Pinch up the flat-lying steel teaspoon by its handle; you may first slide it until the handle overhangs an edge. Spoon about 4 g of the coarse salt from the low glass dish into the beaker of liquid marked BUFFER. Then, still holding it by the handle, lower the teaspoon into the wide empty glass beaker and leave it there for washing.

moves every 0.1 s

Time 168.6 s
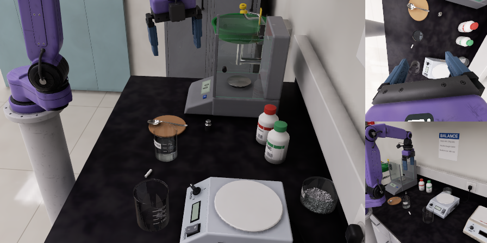C534 R495580447505599510596492526094e425518438

hold
R503502499501502500500
R506506498502504500500
R513512496503508501500
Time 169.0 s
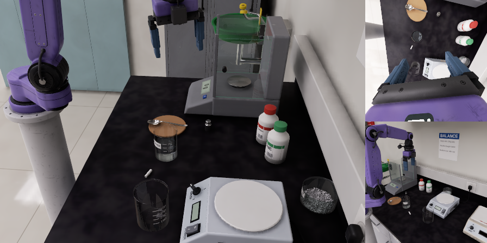C534 R497582446506599511597492522094e426518438

R520518494504512501460
R528525492506516501460
R536531490508521501476
R540534489510523500500
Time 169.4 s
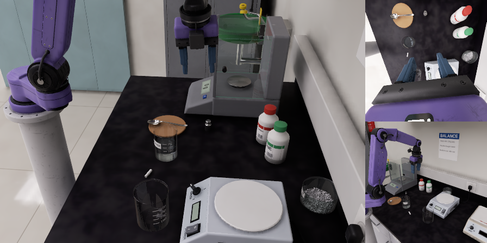C534 R511594442508598520600494493054e439520436

R541535488510524499500
R543536487509525498500
R543536488509525497500
R544536487509525496500
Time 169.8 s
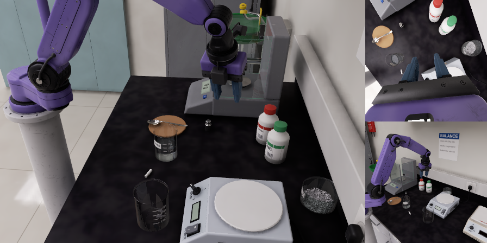C534 R530610437520594529590495456040e456528432

R544536487509524495500
R544536487508524495500
R545535486508525494500
R545535485508525493500
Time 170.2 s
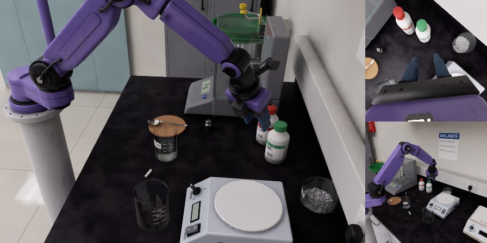C534 R549626431538587531567497426040e470539427

R545535485507525492500
R544534485505525492500
R542533485504524491500
R540531486504522491500e519537497
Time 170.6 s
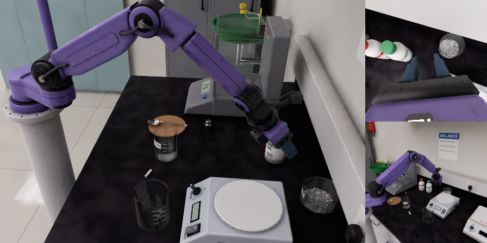C534 R568642424557580520535498406040e482554425

R537528487503520492500
R531523488502517493500
R524518492502513494500
R518512494501510496500
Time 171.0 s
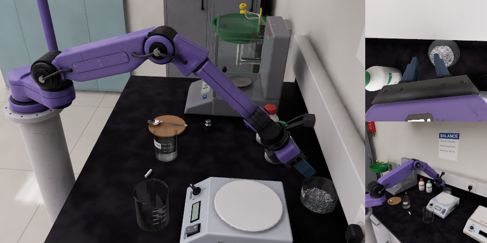C534 R580652419567573508512500401040e488569425

R512508497500506497500
R506504498500503498500
hold
hold
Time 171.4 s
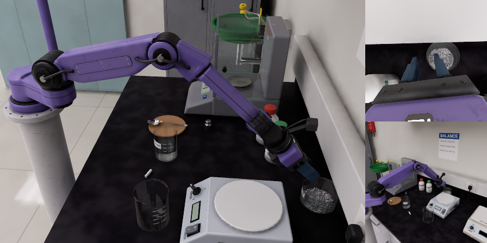C534 R583653419569572505508500400040e490572426

R500500500
hold
R502502500
R504505499
R506509500
R509512499
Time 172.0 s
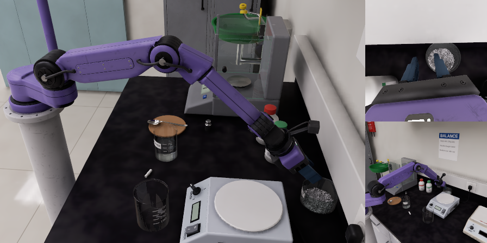C534 R585655418569572506508500400040e491575427

R510513499
R508512499
R506509499
R504505499
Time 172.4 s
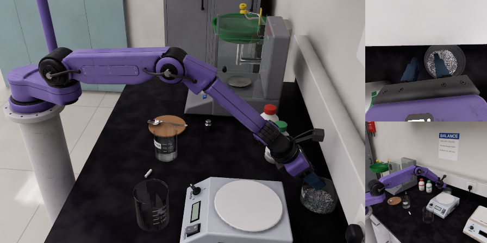C534 R588661418569572506508500400040e494582428

R502503500
hold
hold
R500500500500500500460
hold
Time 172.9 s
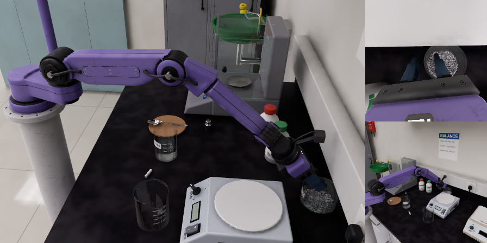C534 R589661418569572506508500400040e494584428

hold
hold
hold
hold
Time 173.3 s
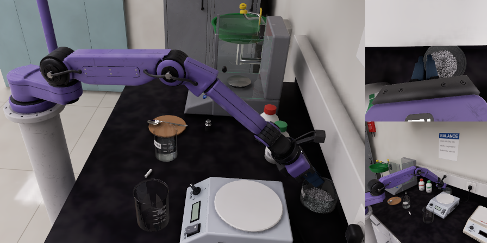C534 R589661418569572506508500400009e494584428

R500500500
R499496501
R498492502
R498490502
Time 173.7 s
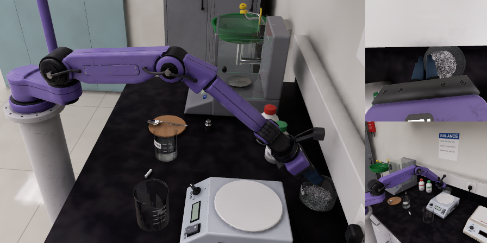C534 R588659419569572506508500400009e494582428

R498491502
R499494501
hold
hold
R497498503500499500500
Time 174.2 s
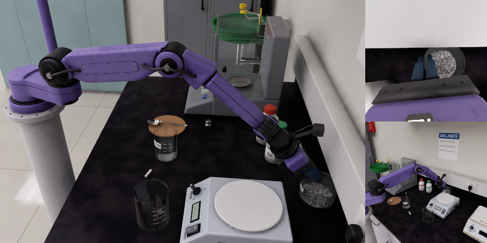C534 R588657419569572506508500400009e493579428

R493496507500497500500
R488492513500494500500
R483490518500492500500
R478488520500489500500
